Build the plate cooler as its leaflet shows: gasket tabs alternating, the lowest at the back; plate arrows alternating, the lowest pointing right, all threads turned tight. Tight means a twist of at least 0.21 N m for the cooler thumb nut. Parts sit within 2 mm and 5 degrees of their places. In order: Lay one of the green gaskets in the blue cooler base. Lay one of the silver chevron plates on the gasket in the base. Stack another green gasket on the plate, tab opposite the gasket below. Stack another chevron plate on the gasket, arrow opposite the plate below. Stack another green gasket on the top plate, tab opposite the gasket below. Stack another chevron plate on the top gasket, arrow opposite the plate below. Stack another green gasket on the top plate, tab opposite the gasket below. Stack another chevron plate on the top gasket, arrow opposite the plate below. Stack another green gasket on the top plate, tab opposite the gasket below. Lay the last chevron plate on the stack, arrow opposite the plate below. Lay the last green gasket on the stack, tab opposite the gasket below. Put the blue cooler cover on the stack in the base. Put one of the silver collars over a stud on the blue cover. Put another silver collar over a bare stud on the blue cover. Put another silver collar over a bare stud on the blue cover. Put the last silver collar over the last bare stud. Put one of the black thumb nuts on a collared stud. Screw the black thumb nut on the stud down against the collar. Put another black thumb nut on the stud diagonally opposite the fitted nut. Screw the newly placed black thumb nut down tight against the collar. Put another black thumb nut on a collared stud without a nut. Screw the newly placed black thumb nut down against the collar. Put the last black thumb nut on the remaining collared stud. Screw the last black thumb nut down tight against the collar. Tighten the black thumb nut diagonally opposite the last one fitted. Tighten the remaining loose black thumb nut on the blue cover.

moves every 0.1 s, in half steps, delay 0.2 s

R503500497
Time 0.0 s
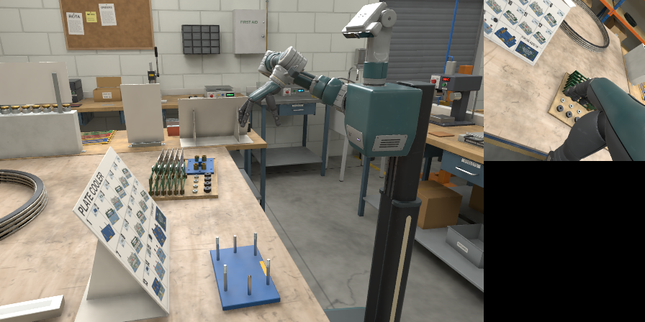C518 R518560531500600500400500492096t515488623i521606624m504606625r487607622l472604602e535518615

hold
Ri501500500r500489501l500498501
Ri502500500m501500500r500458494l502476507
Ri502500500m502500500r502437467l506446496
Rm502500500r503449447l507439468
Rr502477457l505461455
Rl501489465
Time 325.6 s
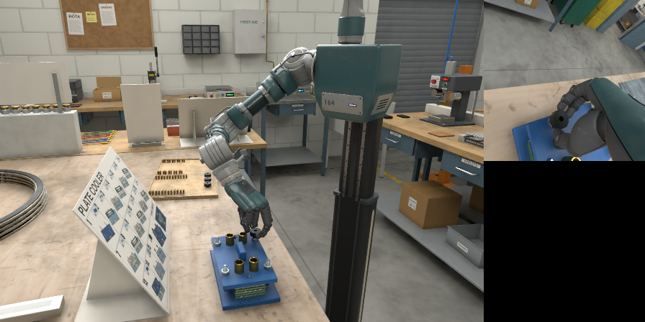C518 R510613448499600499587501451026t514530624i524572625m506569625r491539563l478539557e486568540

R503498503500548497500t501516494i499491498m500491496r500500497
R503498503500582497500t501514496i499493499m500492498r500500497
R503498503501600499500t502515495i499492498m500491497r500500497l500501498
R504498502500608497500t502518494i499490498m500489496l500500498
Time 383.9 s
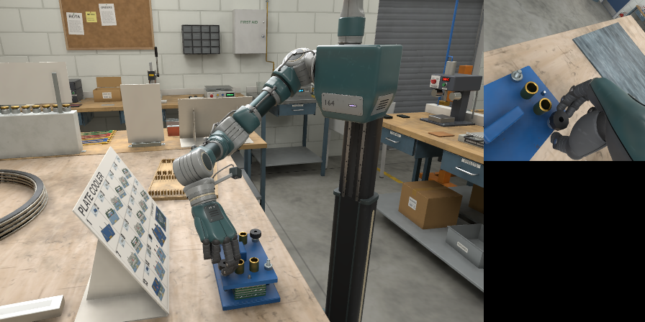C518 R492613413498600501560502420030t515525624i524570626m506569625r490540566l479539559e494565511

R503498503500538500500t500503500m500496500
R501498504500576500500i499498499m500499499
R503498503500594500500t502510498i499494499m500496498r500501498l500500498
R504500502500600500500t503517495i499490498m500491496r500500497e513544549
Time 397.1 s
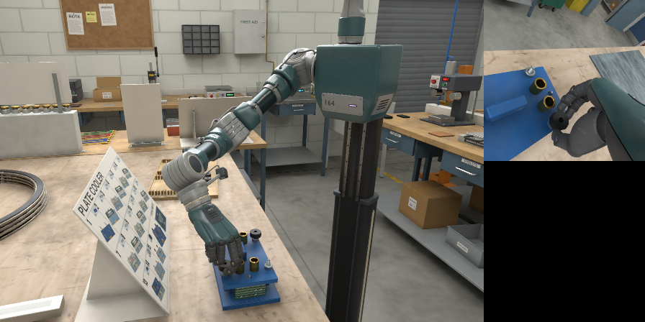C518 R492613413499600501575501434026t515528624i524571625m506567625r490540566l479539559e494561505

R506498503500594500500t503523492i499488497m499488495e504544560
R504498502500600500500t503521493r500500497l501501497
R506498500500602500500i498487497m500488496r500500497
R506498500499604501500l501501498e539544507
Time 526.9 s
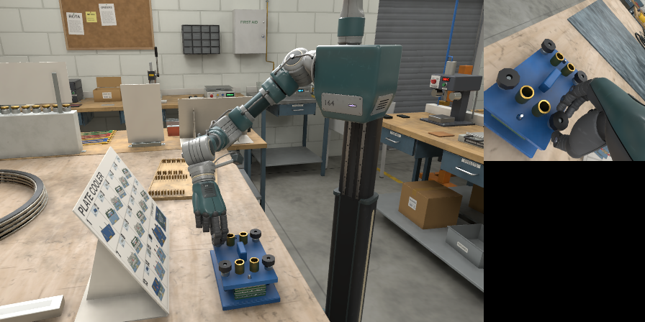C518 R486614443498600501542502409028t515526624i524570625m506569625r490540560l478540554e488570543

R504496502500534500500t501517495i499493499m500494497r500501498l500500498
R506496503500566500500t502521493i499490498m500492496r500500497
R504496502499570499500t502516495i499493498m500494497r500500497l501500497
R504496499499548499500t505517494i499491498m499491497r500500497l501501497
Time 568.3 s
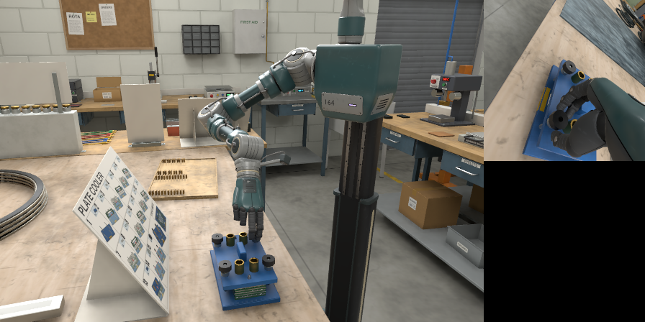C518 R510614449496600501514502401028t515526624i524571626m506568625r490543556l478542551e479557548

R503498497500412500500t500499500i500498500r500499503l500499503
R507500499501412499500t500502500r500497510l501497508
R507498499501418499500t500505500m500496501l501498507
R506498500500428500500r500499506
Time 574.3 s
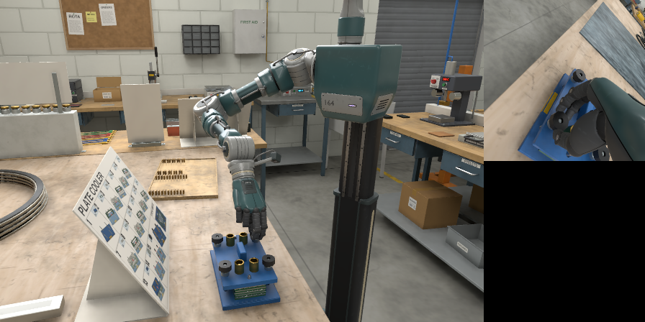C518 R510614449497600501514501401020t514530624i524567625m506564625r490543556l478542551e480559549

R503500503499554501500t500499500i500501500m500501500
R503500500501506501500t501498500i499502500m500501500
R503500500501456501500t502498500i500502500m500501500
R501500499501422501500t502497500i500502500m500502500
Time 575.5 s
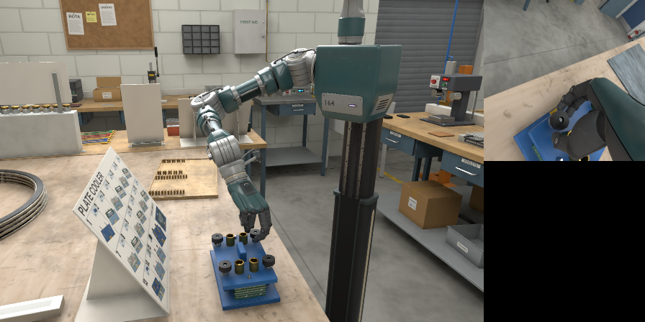C518 R510614449496600501571503430030t514525624i524571626m506569625r490542557l478541551e475549540

R504500502500480500500t501502499i499498499m500499499
R501500501500536500500t501512496i499493498m500495497r500501499l500501499e494494525
R501500501500566500500t501523492i499488497m499490495r500500497l501500497
R501498501497568500500t504530488i498485495m499486494l501500497
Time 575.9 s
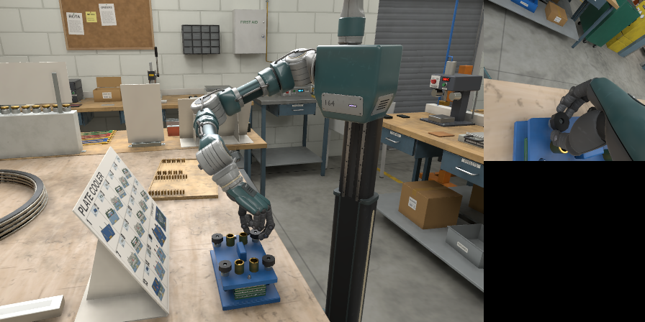C518 R510614448498600500594502465025t516527625i524568625m506566626r490540566l479539560e477550532

R501496499497548500500t506532487i497483495m499483493r500500497l501501497
Rt508531487r500500497l501500497
Rt509530487i497483495l500500498
Rt509528488i497485495m500486494r500500497l500500498
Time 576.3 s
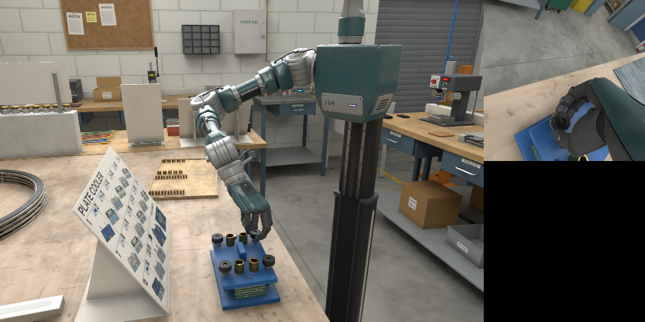C518 R511614449497600500571502430020t511531623i524566625m506566624r490540563l479539556e475549540

R500496497500504500500t509524491i497487496m500488495l500500498
R501496499500530500500t509522492i497488496m500489496r500501497l500501498
R503496500499558501500t508520493i497489496m500490496l500501498
R503494500499550501500t507519494i497489497m500492497
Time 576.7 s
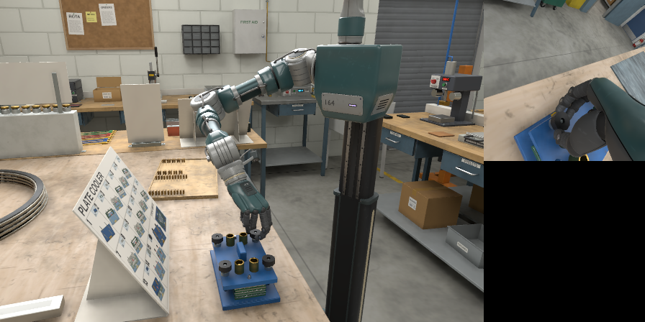C518 R511614449498600500569502428020t513531623i525566625m506565624r490540559l479539554e475549541

Rt507518494i497489497r500501499l500501499
Rl500501499
Rt508517494r500501499
R503496500499504501500t508519494r499501499
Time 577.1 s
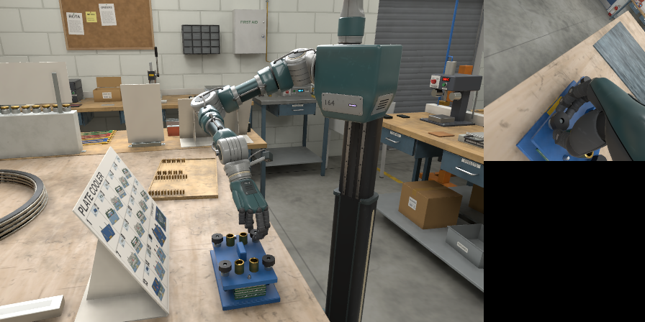C518 R511614449497600501546502411021t514530624i525566625m506566625r490541557l478541552e475549545

R503498500500532500500e512528519
R503498503500566500500
R503498503499586499500
R503498503497588500500t506516495i497490497m500493497r500501500
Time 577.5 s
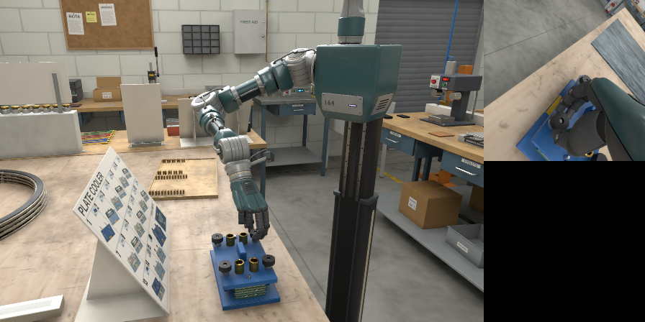C518 R511614449497600501533502406021t515530624i525566625m506565625r490542556l478541551e477554547

R501498501497580500500t503507498i499496499m500497499
R501498501499566501500t500499500i500500499m500499500r500499500
R499498501501522501500t501498500i500501500m500501500r500499500
R503500500501470501500t501498500i500501500m500502500
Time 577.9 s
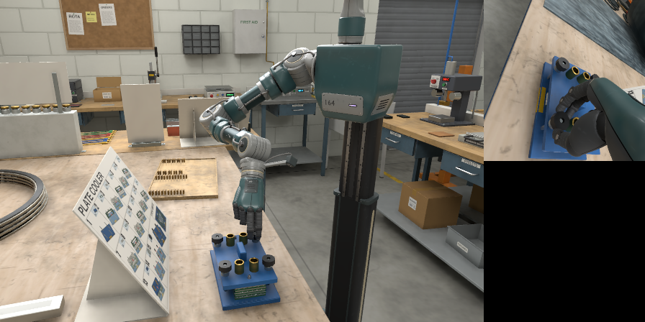C518 R511614449498600500476500403022t514530624i525568625m506566625r490543556l478541551e484565548

R501500499501430501500t501498500i500502500m500503500
R504500499501410501500t500498500i500502500m500503500
R504500499501406501500e458424484
R503498497501412499500t500498500
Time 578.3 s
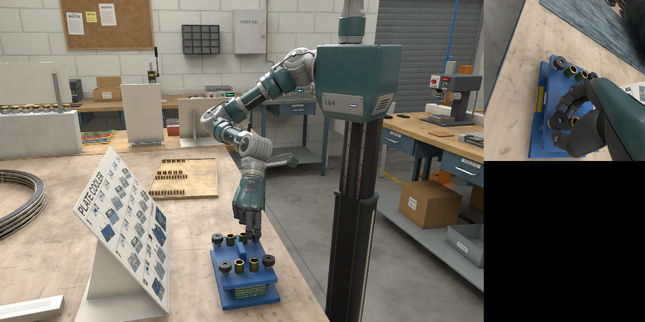C518 R510614449497600501500501400027t515527624i525570625m506568625r490542556l478541551e479558548

R500498497501416499500t500498500i499499500r500498503l501498503
R503498497500414500500r500499506l501498505
R506498497500412500500
R507498499501414499500t500503501i499500500m500496501r500500507l500499506
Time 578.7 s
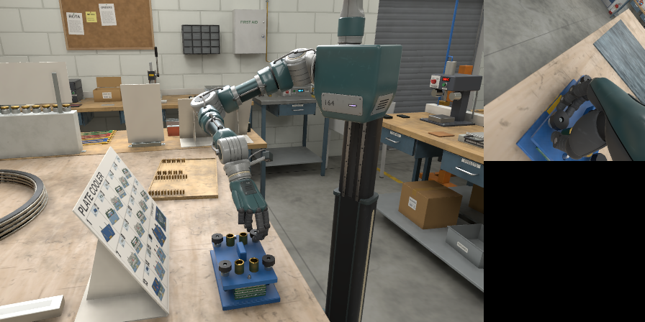C518 R510614449496600501552503415030t515525624i525571625m506570625r490541557l478541551e475548543

R504498499501422499500m500496500
R504498499500454500500t500504500m500495500
R503500500500508500500i500498500m500498499
R501500501500552500500t500512497i500493499m500494498r500500498l501501499
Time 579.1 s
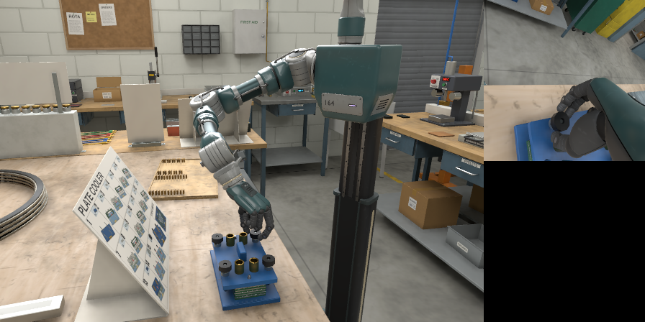C518 R510614448497600500591503460027t515527625i523571625m506567626r490540565l478539559e476548533

R501498504499572499500t501519493i499489497m499492496r500500497l501501497
R504498502497560500500t503521492i499490497m499489495
R503498500497534500500t506522492i499490497m499487494r500500497l501500497e495492521
Rt510525491i498488497m499484494r500500497
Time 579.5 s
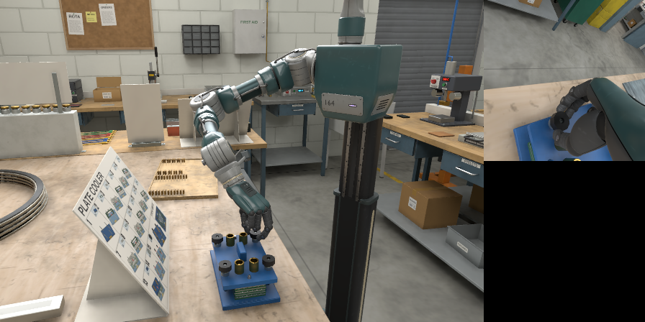C518 R510614449497600501580503440021t512530624i524567625m507566625r490540564l479539558e475548538

Rt511528488i498487496m499483492l500500498
R501496499t512529488r500500497l500500498
R501496499500516500500t512527490i498489497m499485494l500500498
R503496500500544500500t511525491r500501497l500501498
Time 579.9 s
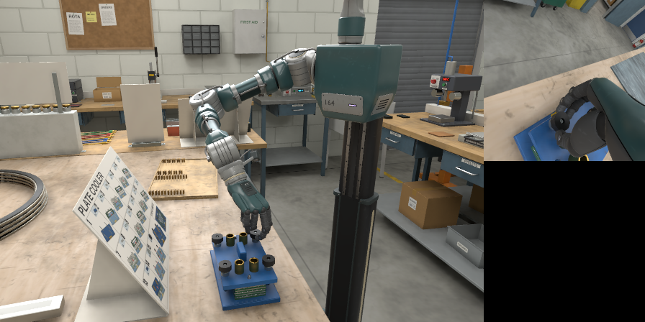C518 R511614449497600500570502429020t510531623i524566625m506566625r490540561l479539555e474547540

R504496502500556500500t511523492i497490497m500489496l500501498
R504496502499538499500t510520493i497490497m501492497r500501498
Rt511517494i497491497m501493497r500501498l500501499
R504496499t511515495i497492498l500501499
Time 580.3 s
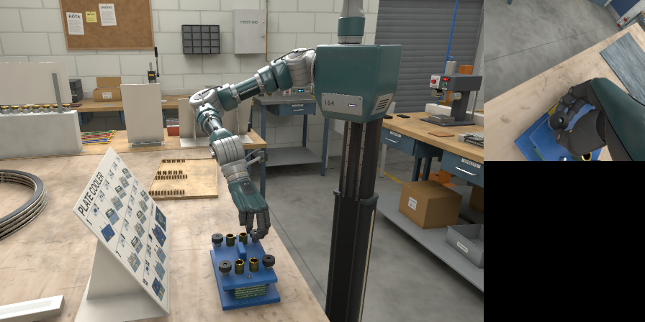C518 R510614449497600501552502414019t512531623i525567625m505563624r490541558l479540552e474547544

Rm500493497r500501499
R506496500501514501500i497491497r500502499e505514509
R507498502501546501500t511517494e523552525
R506498503499576501500e539576532
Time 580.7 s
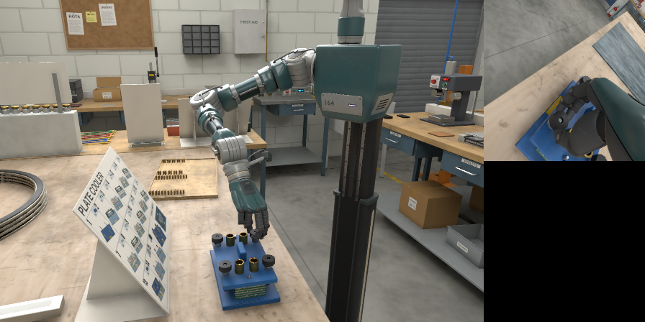C518 R510614449498600500546501411020t513531623i524568625m506564624r490542556l478541551e474548544

R504498504497590500500t511520493i497489497m500492497
R503498503497588500500t508513496i498493498m500494498
R503498500499576501500t502503499i499498499m500498499
R501500501500552500500t499499500i501500500m500500499
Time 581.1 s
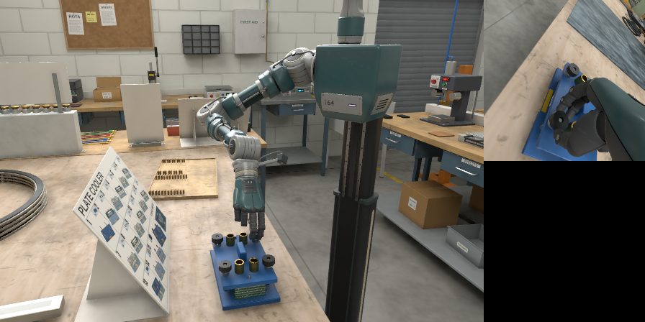C518 R510614449497600501505501400020t513531623i524568625m505564625r490543556l478541551e481560549

R503500500500502500500t499498500i501501500m500502500
R501500501501454501500t501498500i500502500m500502500
R500500500503422503500t501498500i500503500m500502500
R501500499501408501500
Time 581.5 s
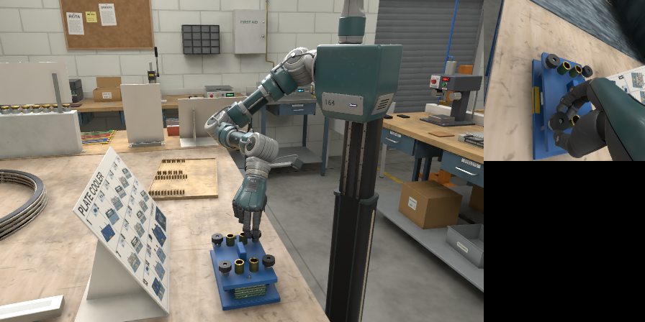C518 R511614449498600500473500404023t512529623i525568625m506565624r490543556l478541551e485567548

R503500497501406501500t500499500i500501500e458426479
R503498497500412500500
R503498497501414499500i500498500
R504500499501412499500t501498500m500501500r500499502l501498502
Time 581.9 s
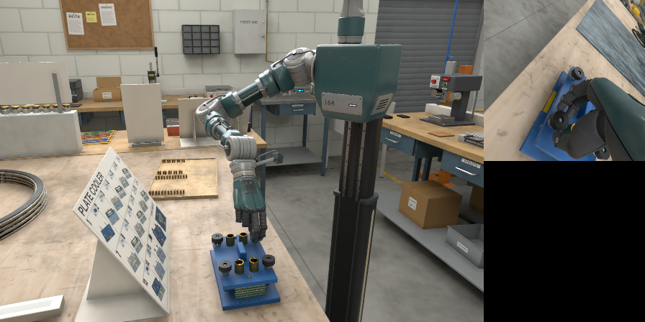C518 R510614449496600501532502405027t513527623i524571625m505567624r490543556l478541551e477554547

R504498499501410499500t502500501i499499501m501500501r500497511l501498509
R506498500501418499500t502502501i499501500m501497501r500497510
R506498500500432500500m501501501
R504500502500480500500t500501500i500499500m500499500
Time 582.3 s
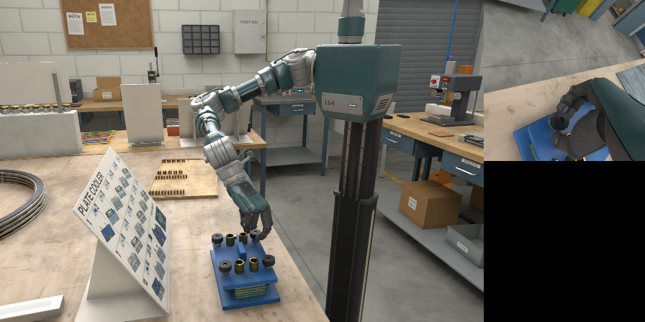C518 R510614448497600500581503442028t514526624i524570625m506568625r491541559l479540554e476549538

R501500501500534500500t500507498i500494499m500497498l500500499
R500500503500566500500t501519494i499488498m499490496r500500497l500500497
R503498503499570501500t504531487i498484495m499485493e490492548
R503498500497548500500t506532486i498484495m499483493r500500497l501500497
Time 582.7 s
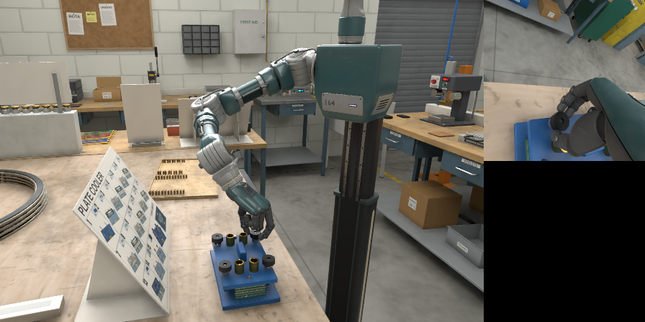C518 R510614448498600500590502456025t515528624i524569625m506567625r490540566l479539560e476550534

Rt509532486i498484495m499481492r500500497l501501498
R500496497500506500500r500500497l501501498
Rt511530488i497486496r500500497l500500498
Rt511527489m500485494r500500497l500500498
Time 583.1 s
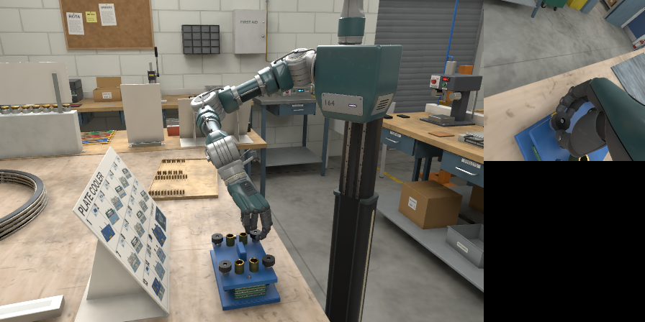C518 R511614449498600500570502429020t510531623i525566625m506567625r491540562l479540556e475549541

R504496499500504500500t511523491i496488496m500488495l500500498
R503498500500530500500t511521493i497489497m501489496r499501498l500501498
R503496500499558501500t510519494i497490497m501490496l500501498
R503496500499550501500t510518494i497491497r500501498
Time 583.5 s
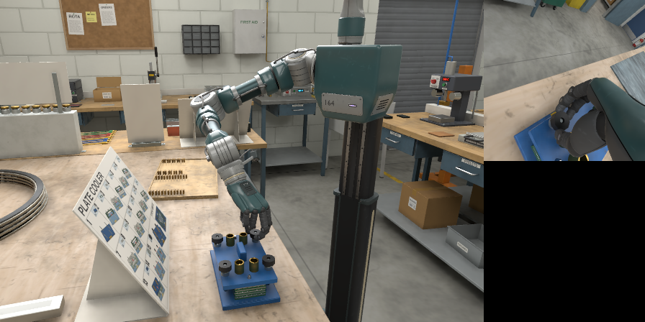C518 R510614449498600501569502428020t511531623i525566625m505565625r491540559l479540553e475549541

R500496497497524500500t511517495i497492498r500501499l500501499
Rt512516495i497492498m499490496
R504498502500502500500t510518494i498491497r500502499
Ri498490497m499494498
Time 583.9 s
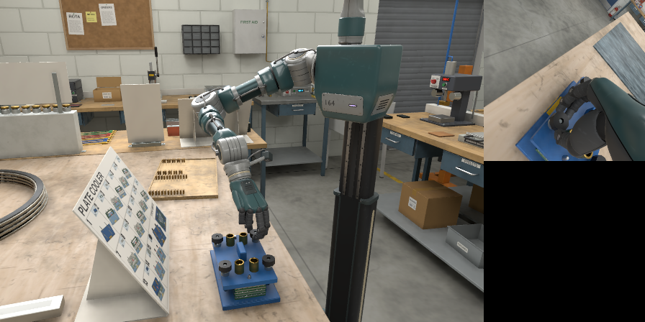C518 R510614448497600500547501412019t513531623i524567625m507564624r490541557l479541551e475550545

R507498502501504501500
R506498503501528501500t509520493i498489497m500493497
R506500503500554500500r499501500
R506500503499548499500
